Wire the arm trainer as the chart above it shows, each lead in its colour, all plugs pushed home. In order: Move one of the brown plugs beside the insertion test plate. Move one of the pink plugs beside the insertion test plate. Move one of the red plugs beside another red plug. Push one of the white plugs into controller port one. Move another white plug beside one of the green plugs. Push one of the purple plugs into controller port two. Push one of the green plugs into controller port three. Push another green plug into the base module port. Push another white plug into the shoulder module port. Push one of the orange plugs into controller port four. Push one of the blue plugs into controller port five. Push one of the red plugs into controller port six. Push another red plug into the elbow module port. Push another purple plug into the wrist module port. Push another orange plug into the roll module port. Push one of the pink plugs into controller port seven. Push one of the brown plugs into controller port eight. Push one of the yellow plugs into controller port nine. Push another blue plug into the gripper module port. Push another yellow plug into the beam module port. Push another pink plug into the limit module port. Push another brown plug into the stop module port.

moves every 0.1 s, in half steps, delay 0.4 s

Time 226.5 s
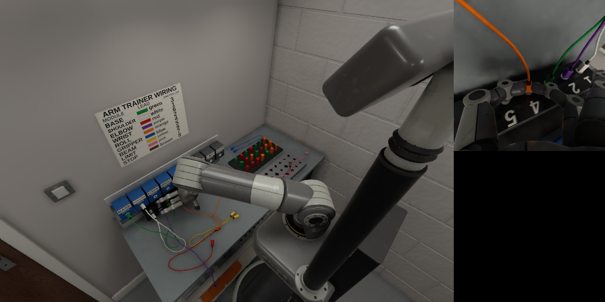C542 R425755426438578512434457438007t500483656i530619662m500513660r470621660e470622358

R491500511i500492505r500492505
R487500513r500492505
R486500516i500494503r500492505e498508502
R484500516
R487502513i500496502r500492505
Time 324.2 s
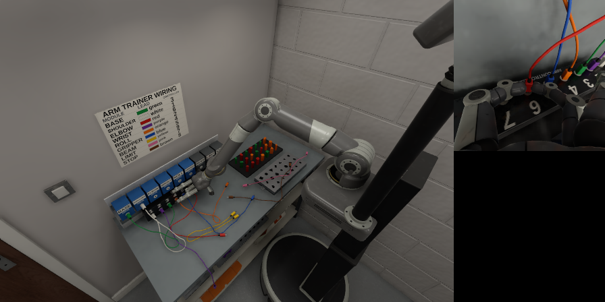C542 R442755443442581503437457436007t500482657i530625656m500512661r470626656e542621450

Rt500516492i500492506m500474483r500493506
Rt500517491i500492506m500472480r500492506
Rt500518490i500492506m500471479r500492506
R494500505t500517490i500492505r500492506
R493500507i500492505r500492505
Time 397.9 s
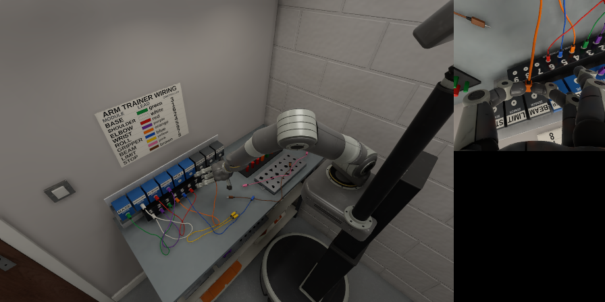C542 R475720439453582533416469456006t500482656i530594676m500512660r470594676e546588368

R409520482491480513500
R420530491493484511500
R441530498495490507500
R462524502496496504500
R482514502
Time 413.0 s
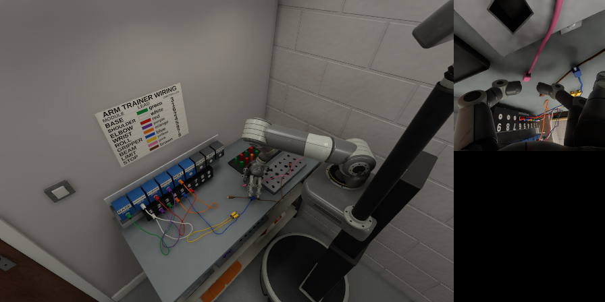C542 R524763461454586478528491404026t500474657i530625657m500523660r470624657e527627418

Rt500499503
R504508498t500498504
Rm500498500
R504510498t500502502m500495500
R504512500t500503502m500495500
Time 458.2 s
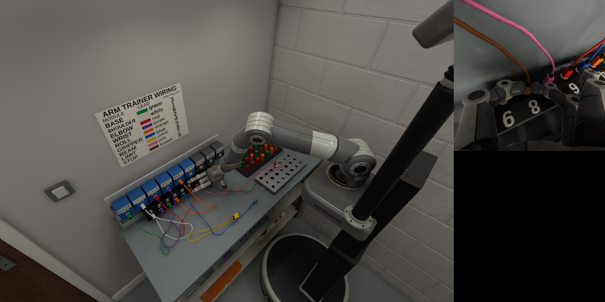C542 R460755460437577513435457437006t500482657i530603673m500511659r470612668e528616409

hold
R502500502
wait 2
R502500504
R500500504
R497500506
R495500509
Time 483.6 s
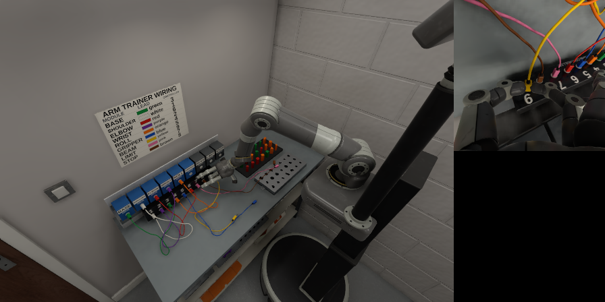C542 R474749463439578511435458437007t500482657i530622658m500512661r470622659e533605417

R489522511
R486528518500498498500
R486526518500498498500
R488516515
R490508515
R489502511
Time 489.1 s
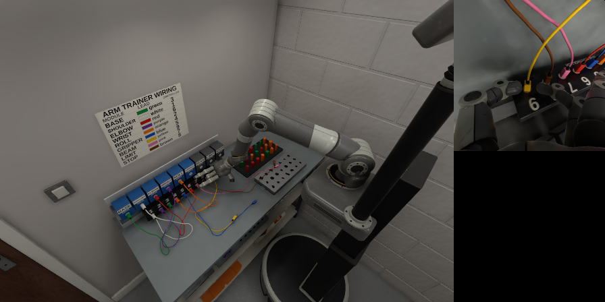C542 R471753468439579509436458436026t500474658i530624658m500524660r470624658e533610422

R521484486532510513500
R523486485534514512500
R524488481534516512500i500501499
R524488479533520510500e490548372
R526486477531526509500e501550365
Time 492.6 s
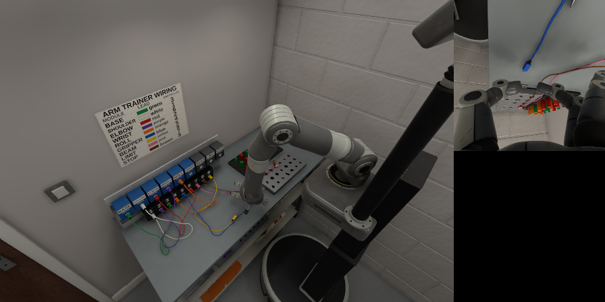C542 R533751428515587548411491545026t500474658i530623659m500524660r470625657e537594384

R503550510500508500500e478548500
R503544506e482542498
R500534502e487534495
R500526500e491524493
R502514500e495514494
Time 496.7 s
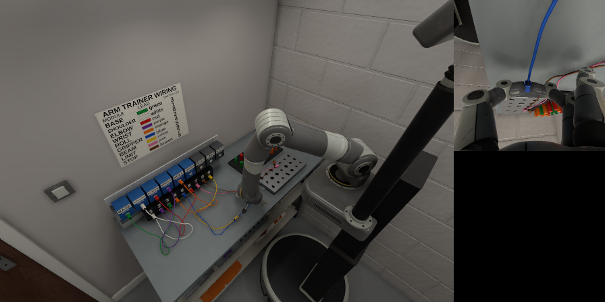C542 R534756431520586547416491553007t500481656i530603674m500511660r470597676e534600387

R484420504509480513500
R470416497510474515500t500508496m500485491
R455422497510472515500t500510495m500483489e558446443
R443432496508470515500t500512494m500480487
R437440493507468513500t500514493m500478485
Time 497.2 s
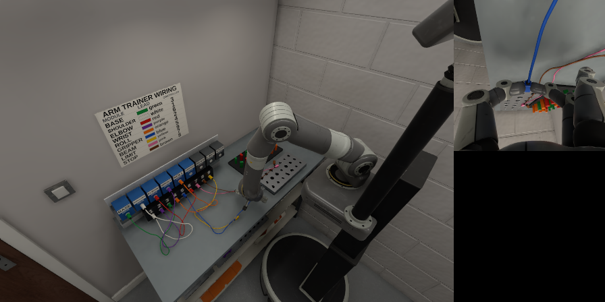C542 R533748432516586549414488550007t500481656i530603674m500511660r470594676e539592385

R435446491505466510500t500515491m500475482
R435450493503466510500t500516491m500473481
R435454495503466508500
R435458495501464506500
R431464496499464506500
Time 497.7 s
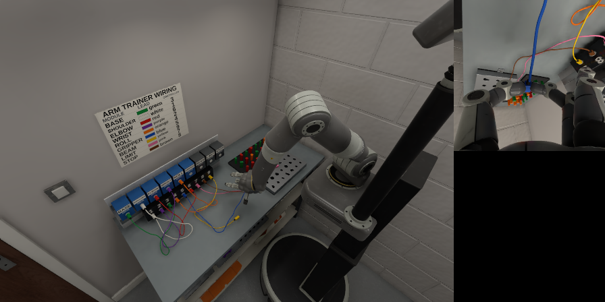C542 R520727431489582556407472523006t500481656i530603674m500511660r470594676e554577372

R430472502499464506500
R426480504499464506500
R424488506499464506500
R424494508497466506500
R427500510495466507500
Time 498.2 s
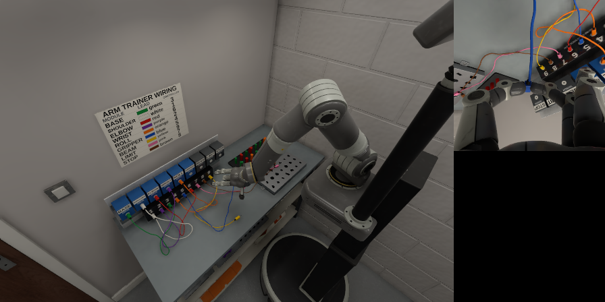C542 R501715429467581549406466491006t500482656i530603674m500511660r470594676e561570374

R425506512495466509500e480514597
R423510515493466511500e478522595
R427514516491468509500e479528601
R428516520491468509500e482534611
R431524530491470511500e483546619
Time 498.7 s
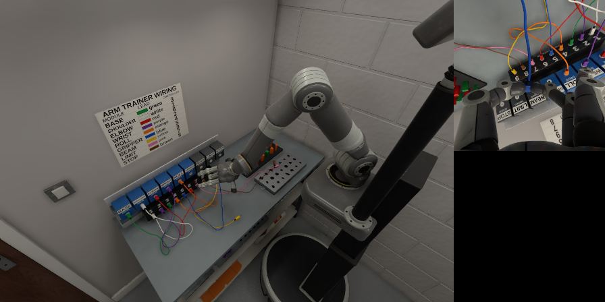C542 R481713431449579533416462462006t500482656i530603674m500511660r470594676e557569393

R435528535489474511500e487554618
R451526534491484507500
R469520528494494505500
R483510514496498504500
Rt500515491m500475482
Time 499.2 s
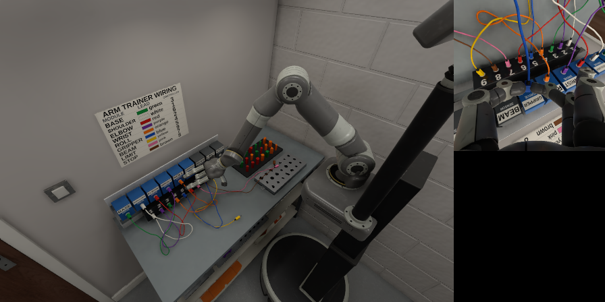C542 R460717436436576512433454441006t500482656i530603674m500511660r470594676e551578418

Rt500512493i500503498m500479486r500497501
Rt500508496i500502499m500484491r500494502
Rt500506497i500507496m500487493r500507497
Rr500517491
Ri500507496r500517491
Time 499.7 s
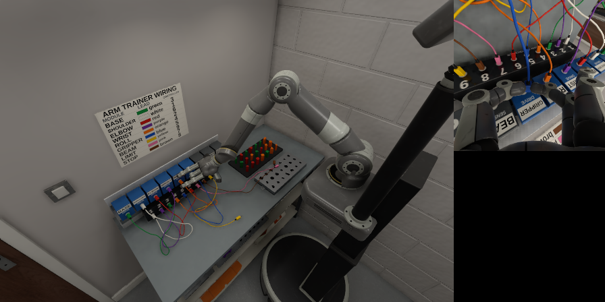C542 R452721441433574504440449439006t500482656i530603674m500511660r470594676e550586431

Ri500507495r500517490
Ri500507495r500515489
Ri500511492r500513490
Ri500510492r500510492
Ri500509493r500505496
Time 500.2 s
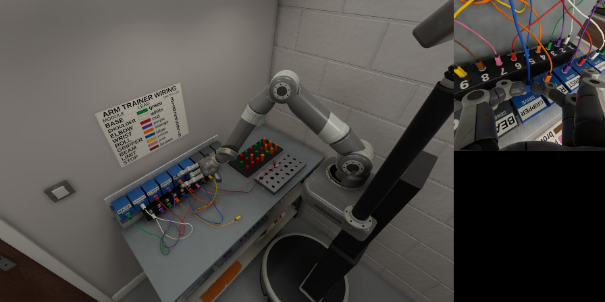C542 R452721441433574504440448439007t500481657i530608671m500511660r470605670e550586432

hold
hold
R493508509
R484516518500502500500
R481516524
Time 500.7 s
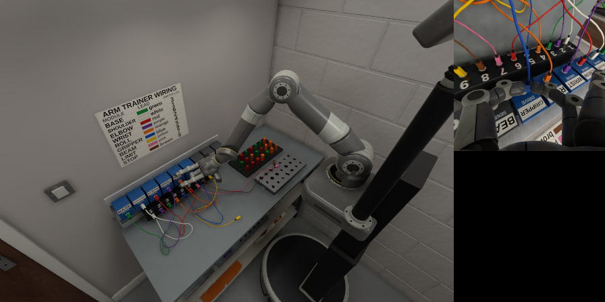C542 R452721441433574504440448439007t500481657i530621660m500511660r470624657e550586432

R480512522502502502500
R486506518
R489502511
R493500509
hold
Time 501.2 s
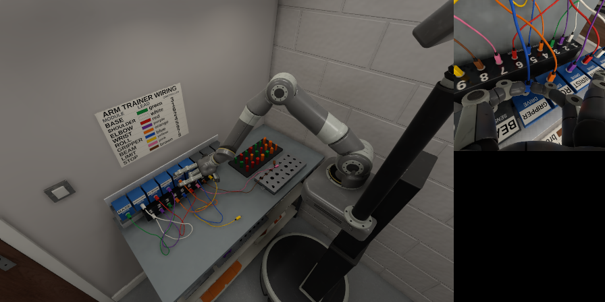C542 R449724444433574504439448439007t500481657i530622660m500511660r470624657e548589434

R495500507
hold
hold
hold
Rt500501501i500503498m500497499
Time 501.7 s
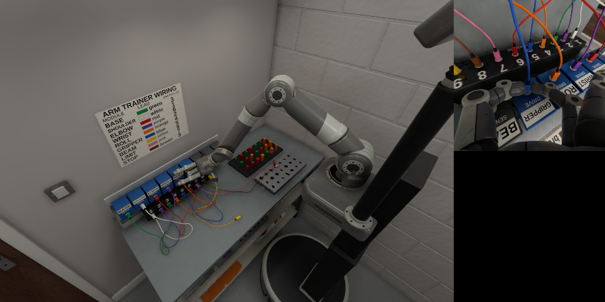C542 R447725446432573506440449439007t500481656i530622660m500511660r470624657e547591434

Rt500505499i500499500m500491495r500497503
Rt500510496i500496503m500483490r500495505
Rt500515492i500492506m500476484r500492506
Rt500516491i500492506m500474482r500492506
Rt500517490i500492506m500472480r500492506
R495498507t500517491i500492505r500492505
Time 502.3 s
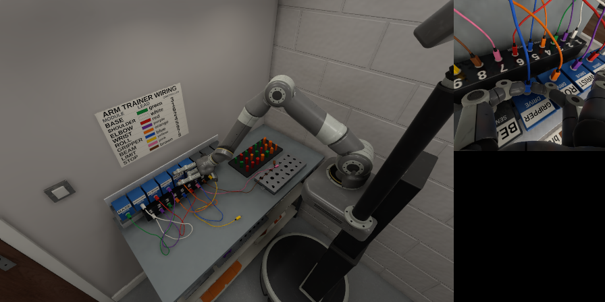C542 R447725446432573506440449439008t500480657i530622659m500512660r470623658e547592434

R493498509i500492505r500492505
R491498511i500492505r500492505
R487500513i500492505r500492505
R486500516i500492504
R484500516i500492504
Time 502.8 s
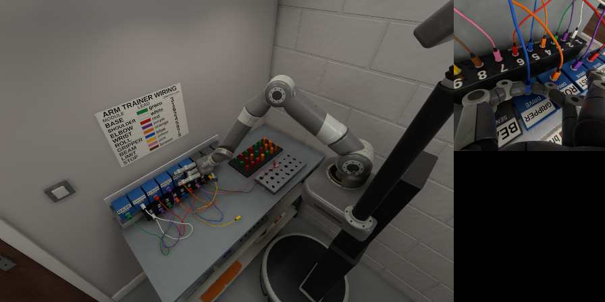C542 R447725447432573506440449439006t500482656i530611667m500511660r470614666e547592435

R482500518
R485500514i500496502r500492505
R483500514
R485500514
R491500507
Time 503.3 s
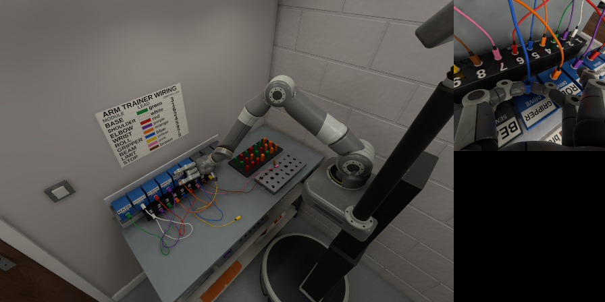C542 R446725448432573505440448439006t500481656i530598674m500511660r470612666e547593436

R494500503
R496500502
hold
hold
Rt500509496m500485492r500496503
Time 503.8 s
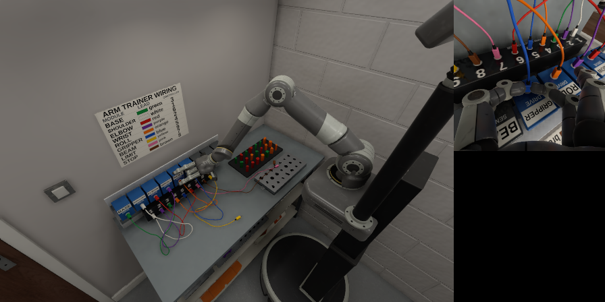C542 R446725448432573505440448439006t500481656i530595676m500511660r470612667e547593436

Rt500500499m500499500r500500501
Rt500498500m500501500r500499500
Rt500497500m500502500r500501499
Rt500496500m500503499r500499500
Rt500492502i500509496m500510500r500503498
Rt500493501i500517491m500511500r500506496
Rt500497501i500517490m500507500r500508494
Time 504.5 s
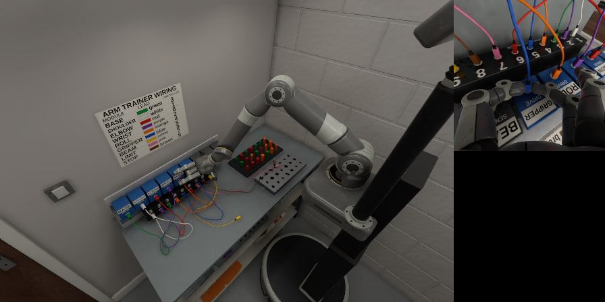C542 R446725448432573505440448439009t500480656i530595676m500513660r470612667e547592436

Rt500501500i500515490r500508493
Ri500514490r500506495
Ri500510492
Ri500506495
R506498497i500504496
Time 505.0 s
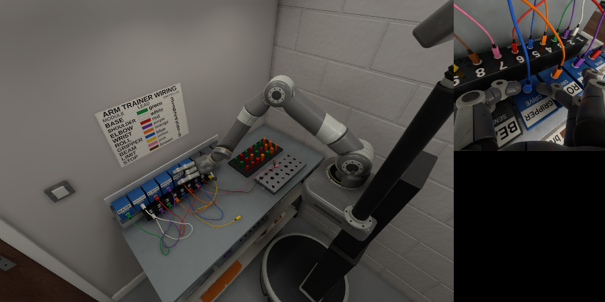C542 R445725448432573506440448439027t500473657i530609669m500523660r470618662e547592436

R517492490
R529482485
R538470484
R549462485500502496500i500504496
R559458483501506490500
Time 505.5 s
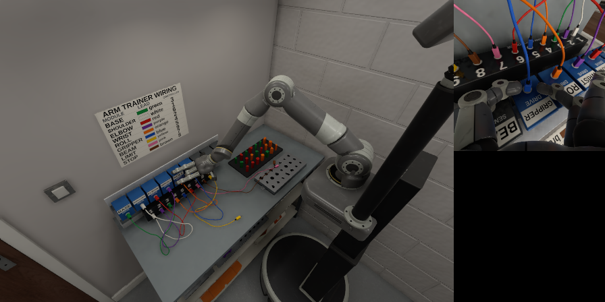C542 R446725448432573506440449439025t500474657i530623659m500523660r470624657e547592435

R564464477500512484500i500503497
R565478469502520478500
R561490469501524474500
R555494470499524476500
R551494474500526478500i500503497
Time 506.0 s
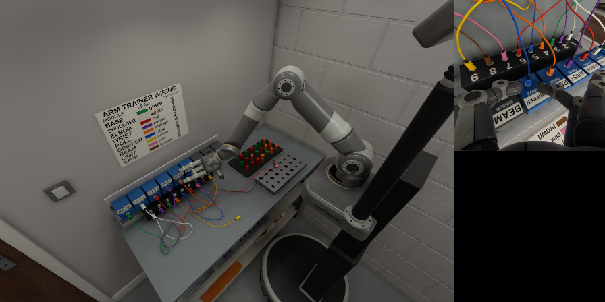C542 R458716444434575507437450440025t500475657i530622660m500523660r470624657e554580429

R549496474500528478500
R545498473500528480500
R545500473500530480500i500503497
R547502473500532480500
R547504471502534482500i500503497
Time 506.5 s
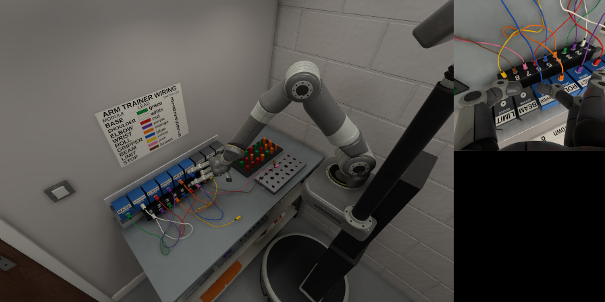C542 R475713436453587518417465456025t500475657i530621661m500523660r470624657e557570405

R545506469502534482500i500503497
R541508467500534482500i500506494
R541512471500534484500
R537514472502536486500
R535516470502536486500
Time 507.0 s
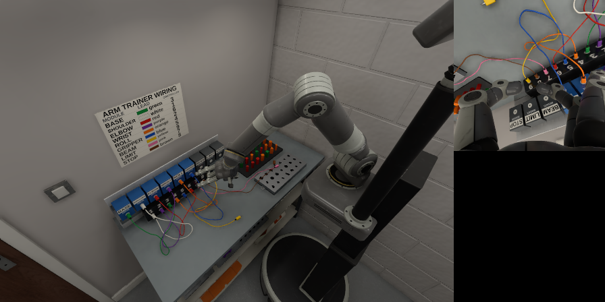C542 R488713429475593527404480482025t500475657i530618663m500523660r470624657e558571381

R533518468500536486500
R531518470501534488500
R531520474503536488500
R529524473503536490500
R525528471503536492500
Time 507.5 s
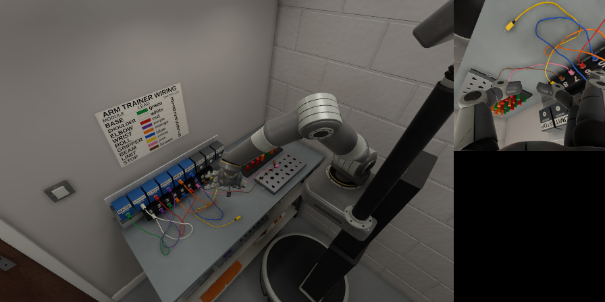C542 R499716421498595532401493516025t500475657i530619662m500523660r470624657e557577365

R521530474503536492500
R520534478503536494500
R514540478504536496500
R508546481506536495500e474558479
R502550484508536495500
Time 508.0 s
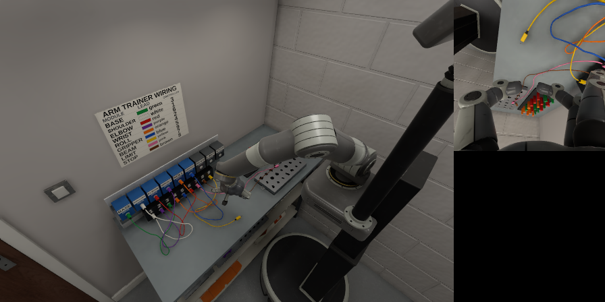C542 R508723413519593531412501548025t500475657i530619662m500523660r470624657e553586356

R494552487508534497500
R489554489510534499500
R485556494512534501500
R483556496512530501500
R484548498512522501500
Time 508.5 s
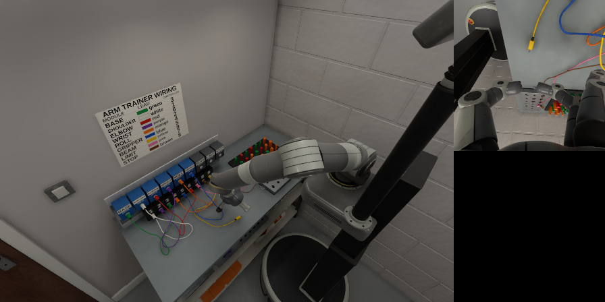C542 R511734407534590527435502576025t500475657i530619662m500523660r470624657e546601351

R488536497510516501500
R494520499
R498508500500502500500
hold
hold
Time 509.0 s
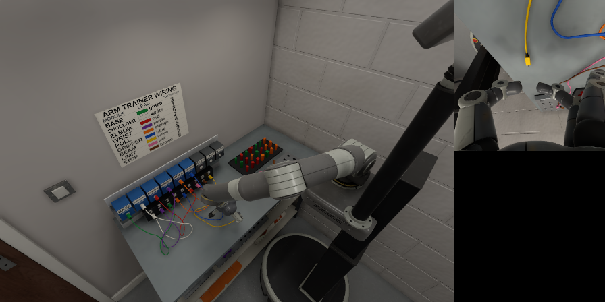C542 R508749405542587526459493591025t500475657i530619662m500523660r470624657e539620349

R502510502500504502500
R506522503500510500500
R509538505500514500500
R507550505500514500500
R506552503500510500500e489546507
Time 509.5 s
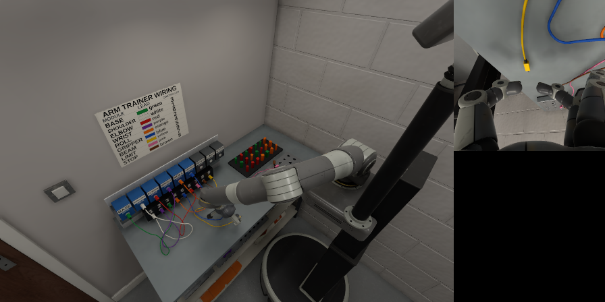C542 R507752405544586526463491592025t500475657i530619662m500523660r470624657e538624349

R504546502500506502500
R502534500500504502500
R502526500
R500514500
Ri500506495
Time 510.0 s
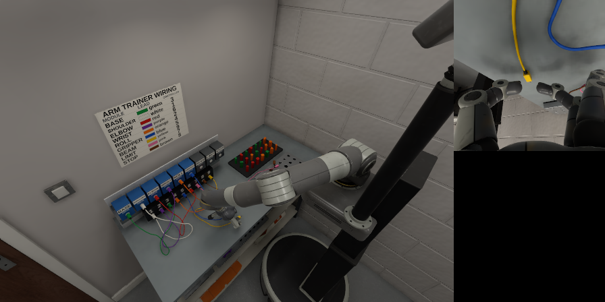C542 R508762406546586521473491596025t500475657i530619662m500523660r470624657e535633352

Rt500499502i500506494
Rt500498503i500506494
Rt500502502i500503497m500496500
R500510502t500503502m500495500
Rm500495500
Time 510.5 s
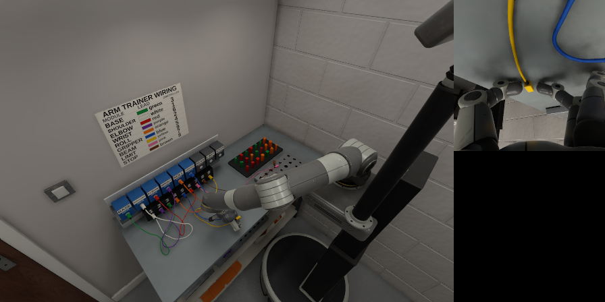C542 R509767405546586521475490596024t500476656i530621661m500523660r470624657e534637352

R500510502t500502502i500502498m500495500
Rt500502502m500495500
R500510504m500495500
Rt500502502m500495500
Rt500500501m500495497r500499501
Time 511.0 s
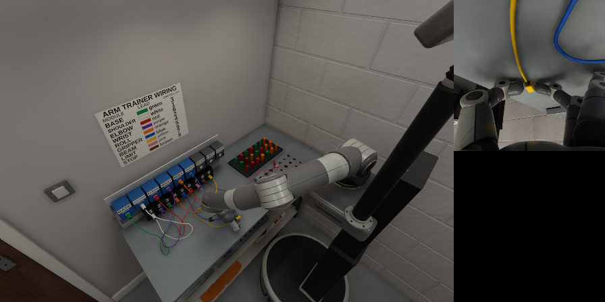C542 R509767405546587520475491596017t500478656i530623659m500519660r470624657e534637353

Rt500507497i500498501m500485490r500494505
Rt500513493i500495504m500476483r500493506
Rt500514493i500492507m500476483r500492506
Rt500516493i500490508m500475484r500492506
Ri500490508r500492506
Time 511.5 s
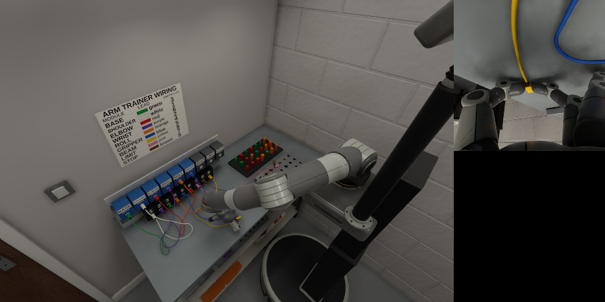C542 R509768405546587520475491596011t500480656i530623659m500514660r470624657e534637353

Rr500492505
Ri500490508m500474483r500492505
Ri500489508r500492505
R504508500r500492505
R504498500i500490507r500492504
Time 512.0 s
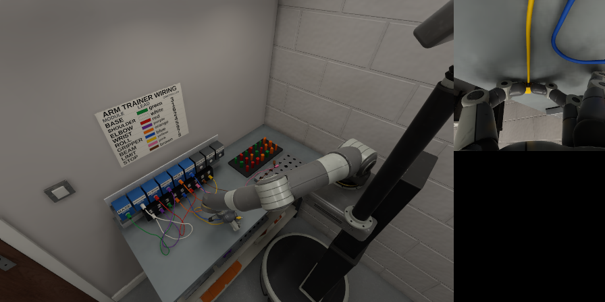C542 R508768405545587522475489596007t500482655i530620662m500512659r470613666e534637352

R506486499i500492506
R504470500i500492506r500496502
R502458500i500492505m500474482r500497501
R502454502t500512494i500494504m500478486r500496502
R500460500t500509496i500493504m500483490r500494502
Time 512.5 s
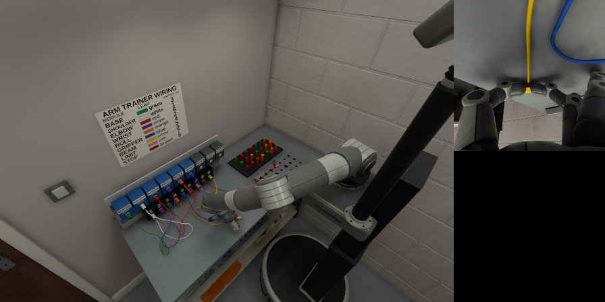C542 R508767406545587522475489596006t500482655i530617664m500512659r470600674e534637352

R500476500t500506498i500493504m500488494r500494502
Ri500496502r500498501
Ri500497501m500488493r500502499
hold
R500498500t500507497i500497501r500502499
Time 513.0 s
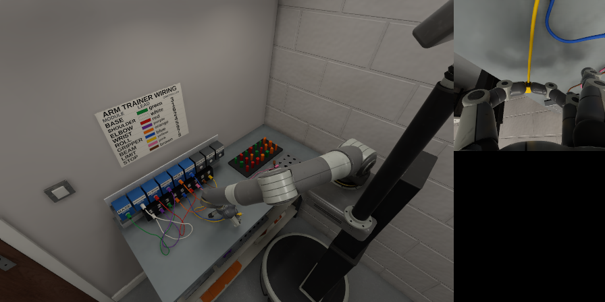C542 R509757405546587521475490596006t500482656i530605672m500512660r470593677e536628351

R494484497i500496501r500502499
R487466493500498500500
R479448488502486502500i500497501
R476434485506474501500
R474430485506466501500t500508496m500487492e538462458
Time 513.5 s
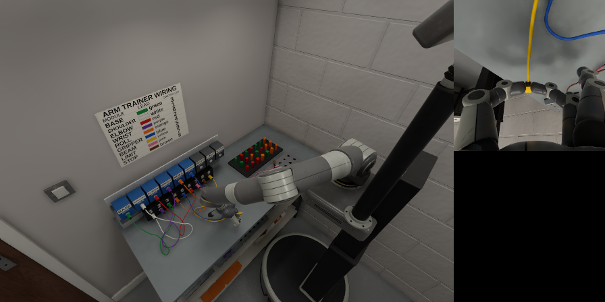C542 R509756405546586521475490596007t500482656i530599675m500512660r470593677e536628351

R475434489508464501500t500510495m500484490e540464459
R477438492508464503500t500509495i500499501m500485491e540462463
R479440494506464503500t500509495m500484490
R479442496506462503500m500485491r500499501
R480444498509462505500t500507497i500499500m500487493
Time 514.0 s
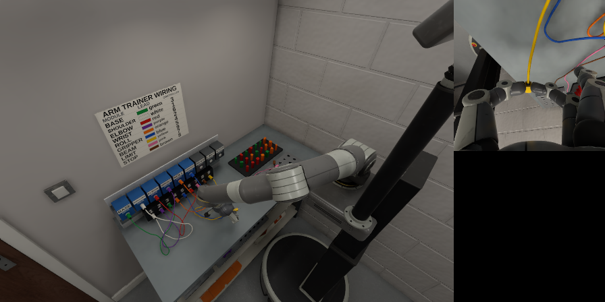C542 R503741403540586531459487590007t500482656i530595676m500512660r470594676e542618345

R480446500507464505500t500506497m500488494
R482446502507464505500m500488493
R483448508507464507500t500508495i500501500m500485491r500501499
R481452510505464508500t500507496m500487492
R478456519505464508500
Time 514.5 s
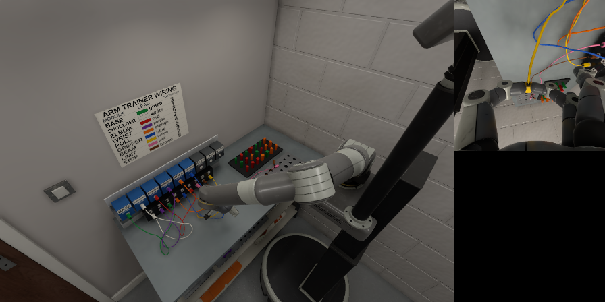C542 R496725402523585548431480569007t500482656i530594677m500512660r470594677e553607337

R477462527505464508500t500509495m500484490
R478472535503464508500t500511494m500481488
R476482541503464508500t500513493m500479486
R477494547503464508500t500514492m500476484
R479504547501464508500t500516491m500474482
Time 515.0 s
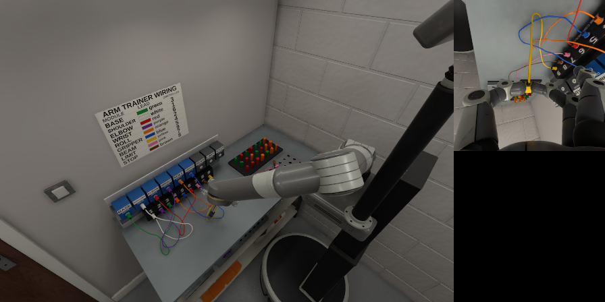C542 R490711404499583555413472541007t500482656i530594677m500512660r470594676e564594335

R479510549501464508500
R481514550499462510500t500517490m500472481
R481516550499462510500
R481516550499464508500
R481516550497466508500
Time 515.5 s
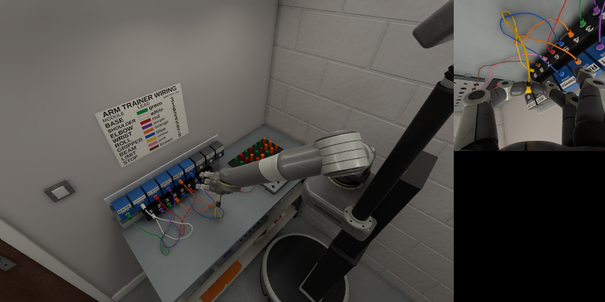C542 R483707415475581552407465508006t500483656i530594677m500512660r470594676e565585342

R482516552497466508500
R482518552495466509500
R480520553495466507500
R478518555495466507500
R476520557495466507500
